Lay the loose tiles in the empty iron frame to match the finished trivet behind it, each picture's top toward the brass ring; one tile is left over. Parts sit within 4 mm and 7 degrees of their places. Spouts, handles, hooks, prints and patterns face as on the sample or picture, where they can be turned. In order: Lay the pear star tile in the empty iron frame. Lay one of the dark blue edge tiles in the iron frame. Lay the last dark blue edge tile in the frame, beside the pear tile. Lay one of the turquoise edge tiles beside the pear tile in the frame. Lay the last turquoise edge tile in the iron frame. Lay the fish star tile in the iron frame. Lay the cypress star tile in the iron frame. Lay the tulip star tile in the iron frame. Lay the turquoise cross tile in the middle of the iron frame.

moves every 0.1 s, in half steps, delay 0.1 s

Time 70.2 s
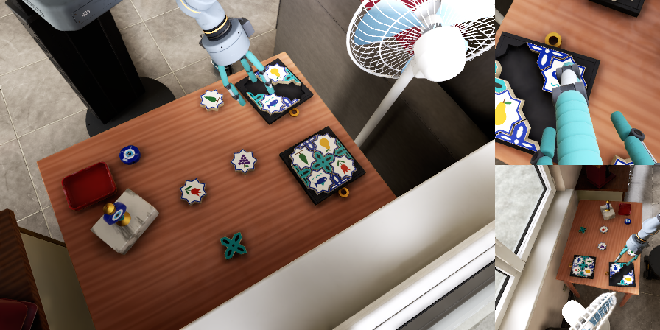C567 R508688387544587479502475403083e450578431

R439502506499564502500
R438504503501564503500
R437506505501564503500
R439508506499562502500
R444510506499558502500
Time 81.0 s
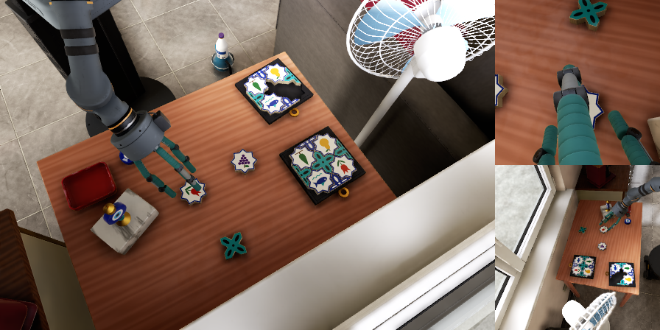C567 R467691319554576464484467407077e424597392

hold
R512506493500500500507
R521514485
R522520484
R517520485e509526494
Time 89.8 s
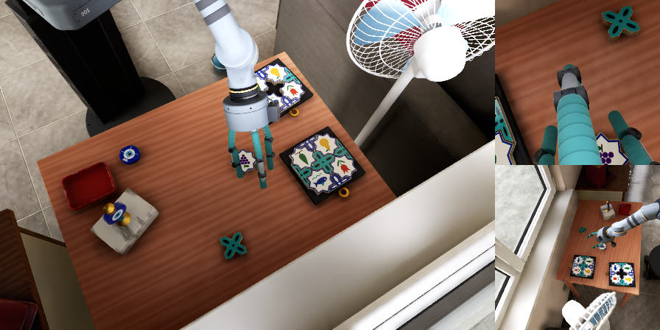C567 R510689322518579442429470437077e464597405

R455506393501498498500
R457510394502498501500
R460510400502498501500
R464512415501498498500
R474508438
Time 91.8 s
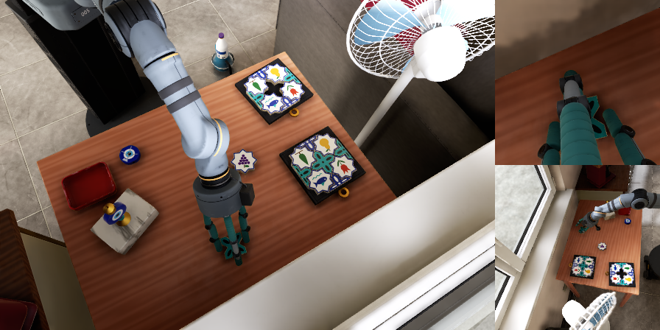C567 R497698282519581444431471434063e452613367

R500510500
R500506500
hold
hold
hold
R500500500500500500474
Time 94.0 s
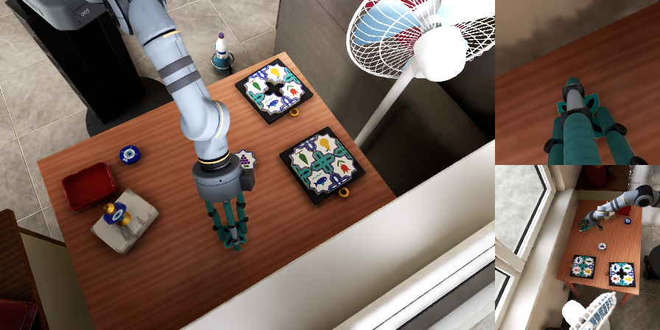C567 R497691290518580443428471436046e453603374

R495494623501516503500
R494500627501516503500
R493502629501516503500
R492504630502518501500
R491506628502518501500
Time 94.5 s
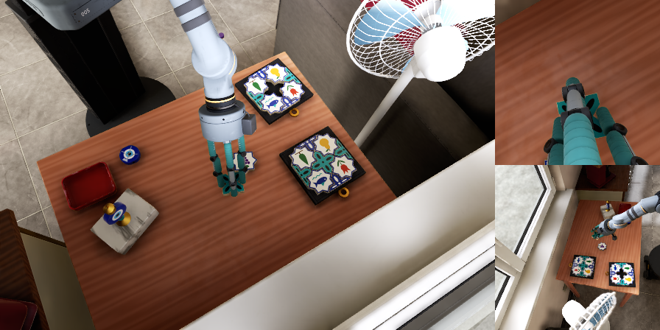C567 R495689326510580441420471447046e458593409

R492512626501516503500
R494518624501516503500
R493522617499516502500
R494522598499514502500
R494520575502510501500
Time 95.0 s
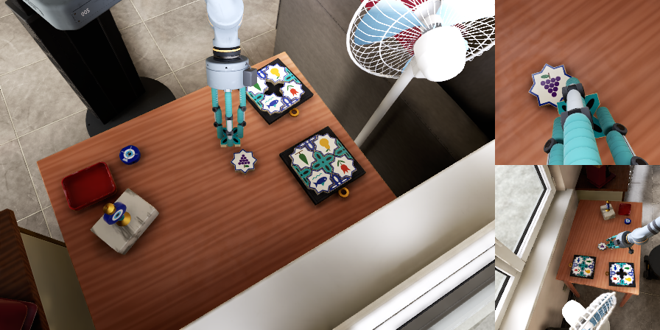C567 R493692356503580441414471457046e459593430

R497516548502506501500
R498508525
hold
hold
hold
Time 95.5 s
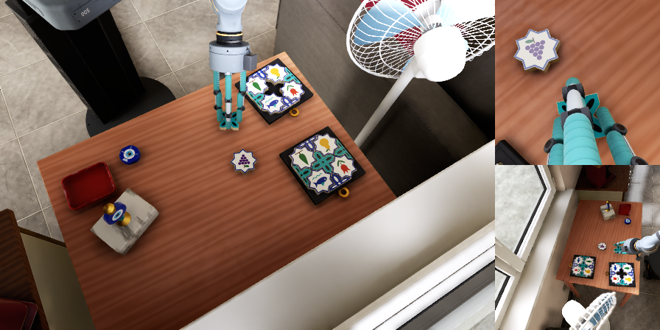C567 R492695368499581441412471462046e459594438

R500502500
R501504503
R500504504
R501506503
R500510500
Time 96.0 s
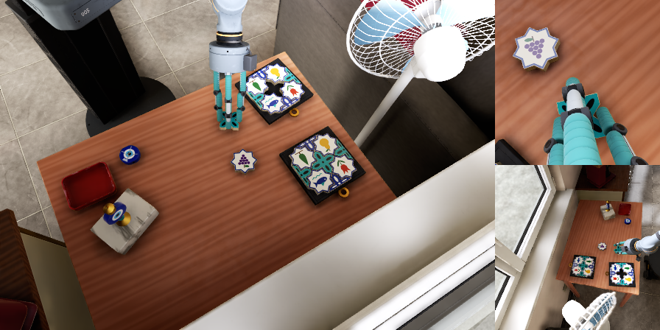C567 R492696368499581441412471462046e459595438

R500510500
R500508500
R500508500
R500510500
R500510500
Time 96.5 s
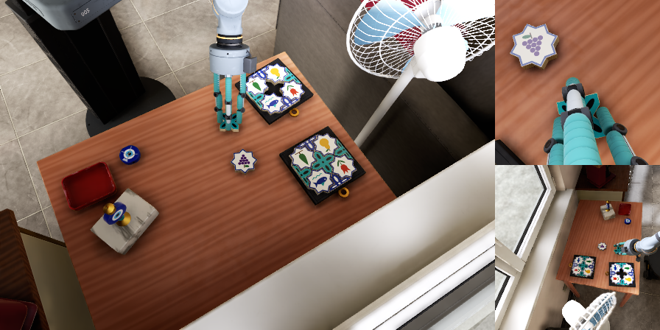C567 R492698368499581441412471462046e460597437

R500508500
hold
hold
R500502500500502500514
hold
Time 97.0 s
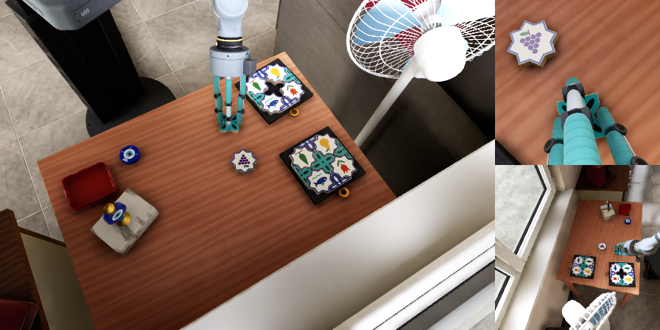C567 R492700368499581441412471462046e460598437

hold
R500500500
hold
hold
hold
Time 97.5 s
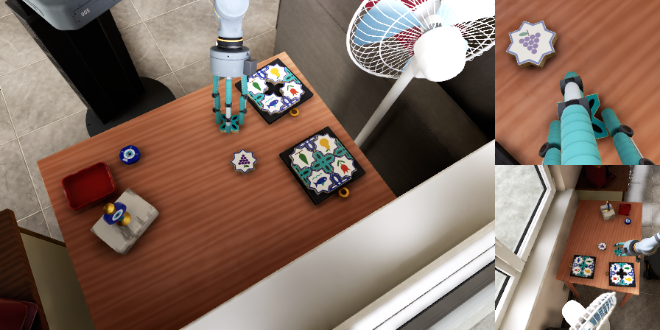C567 R492700368499581441412471462060e460598437

R500492500
R500484500
R500472500
R500466500503500499500
R500462500510500499500
R500466500520500499500
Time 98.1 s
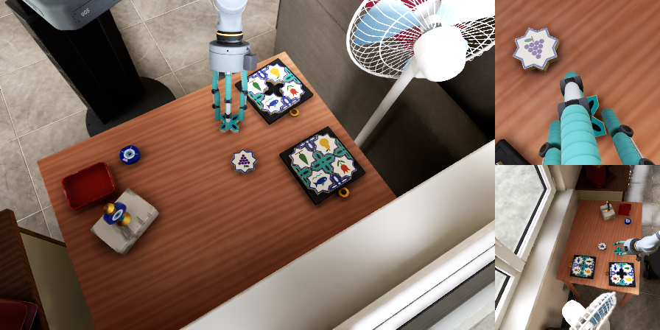C567 R492693368499582442412472462060e459591437

R501482498532500499500
R499498497540500500500
R499510497540500500500
R501516498535498497500
R502516501525498497500
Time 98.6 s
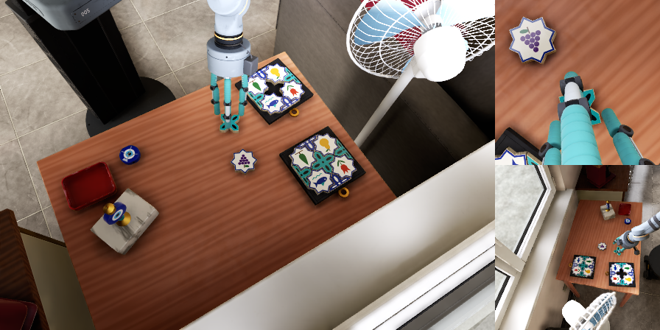C567 R492691368499594466412483456060e460583424

R500512500517500499500
hold
R500502500504500498500
hold
hold
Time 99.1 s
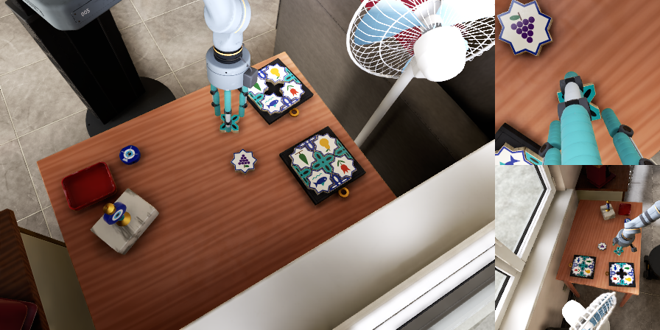C567 R492693368500598479412490453060e460583416

R499508497
R500516493
R498520492
R499520494
R499520497
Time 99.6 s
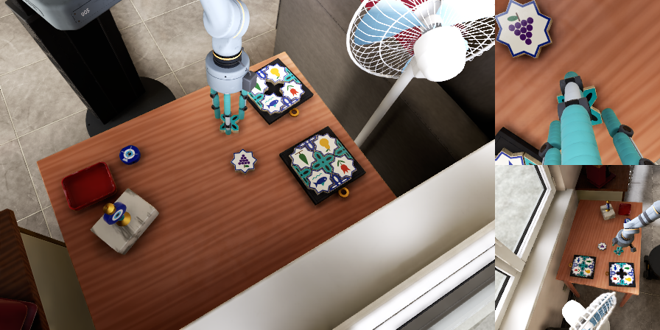C567 R492696367500598479412490453060e460585414

R501520498
R501516498
R500510500
hold
hold
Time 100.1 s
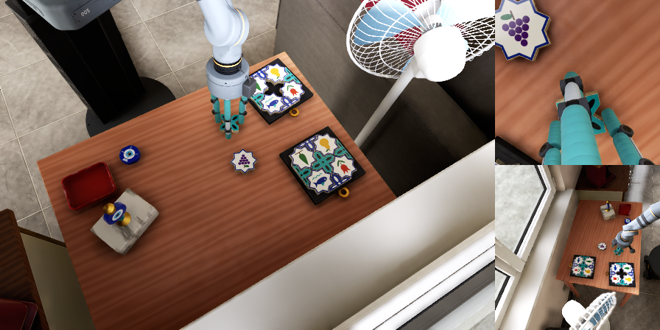C567 R492700367500598479412490453060e462587413

hold
R500500500500502500474
hold
hold
hold
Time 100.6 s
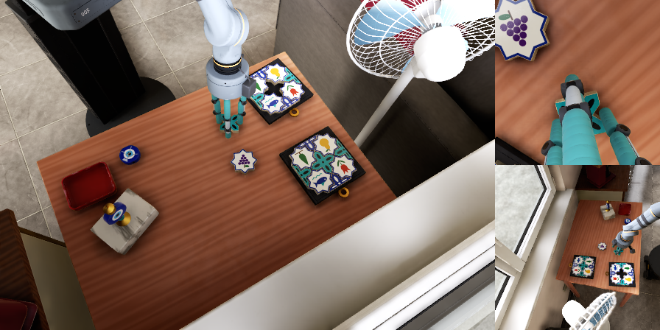C567 R492701367500598479412490454049e462588413

hold
hold
hold
hold
R500498500
R500492500
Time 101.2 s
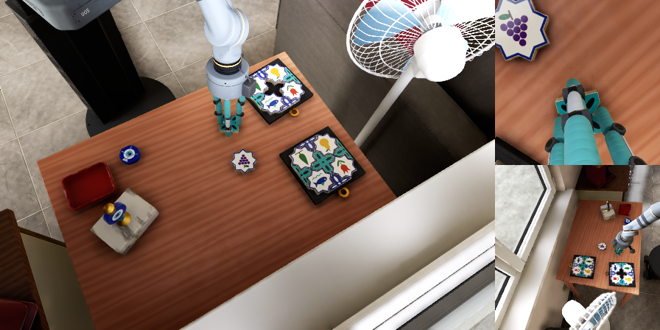C567 R492701367500598479412490454043e462588413

R502482501
R503472502
R512466510
R527466525500502500500
R548470540499504502500
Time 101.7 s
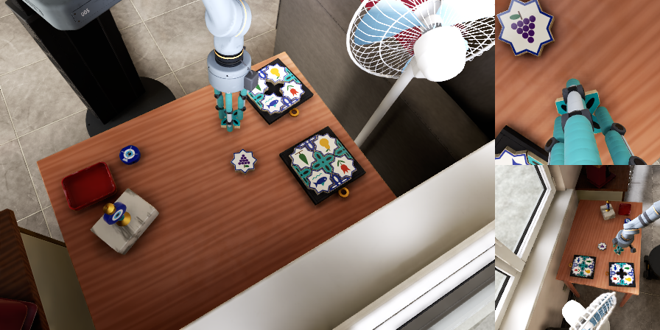C567 R494694368500598479412490454043e461584415

R567478558499506502500
R582490572500508500500
R586502577500508500500
R584512573500508500500
R575518565501506498500
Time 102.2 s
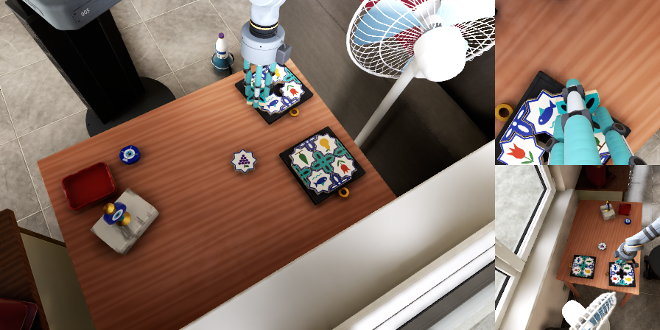C567 R515691388497598479409489461043e473589428

R555518547499504497500
R534512529499502497500
R518506516501502498500
R508504505
R502502501
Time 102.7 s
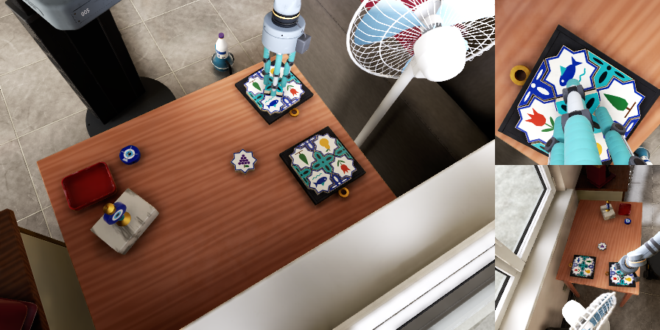C567 R524694396497598479407490464043e478594432

hold
hold
hold
R500504500
R499506502
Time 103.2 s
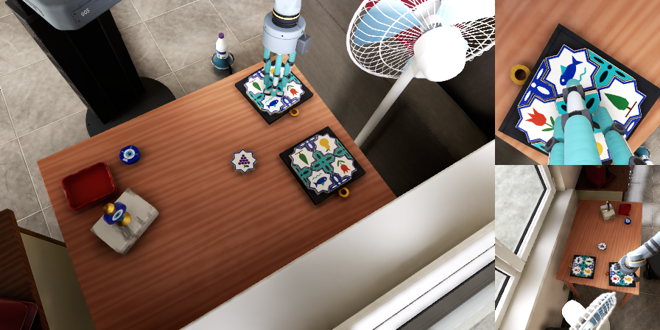C567 R524694396498598479407490464043e478594432

R499508502
R500508500
R500508500
R500508500
R500508500
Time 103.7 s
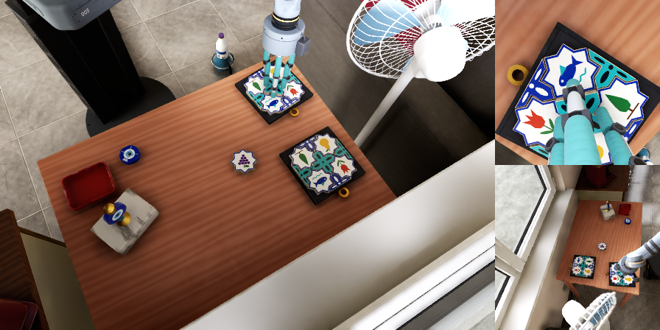C567 R524696397497598479407490464043e478595432

R500508500
hold
hold
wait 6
R500498500500500500540
R500498500500500500540
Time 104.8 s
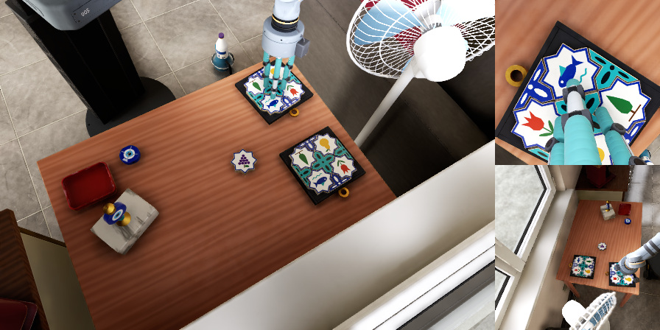C567 R524698397498598479407490464043e479596432

R500498500500500500540
R500498500500500500540
R500496500500500500540
R500494500500500500540
R500484500500500500540
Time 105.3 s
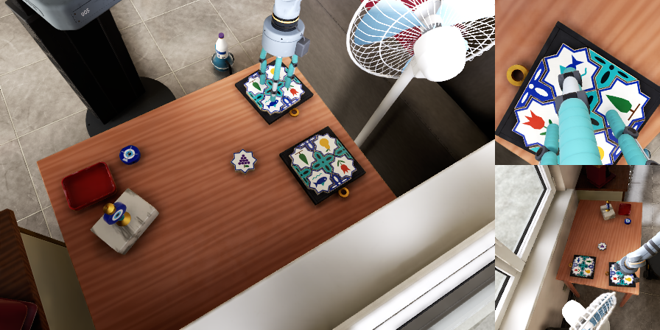C567 R524697397498598479407490464075e479595432

R500470500500500500540
R501446503499500502540
R501426510497500501500
R504416527492500502500
R506418549486500503500
